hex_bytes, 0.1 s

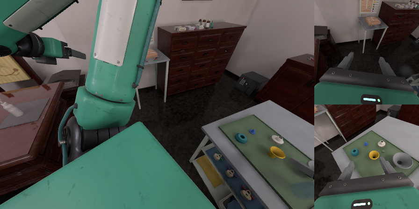R 535 412 109, 15 59 79, 98 1 -20, 80. L -335 153 425, 6 52 85, 100 3 -9, 80. Base. Camera 579, 0 71 71, 100 0 0

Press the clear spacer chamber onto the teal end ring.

7498B37337707FE85B45880080080080080080045D800800800
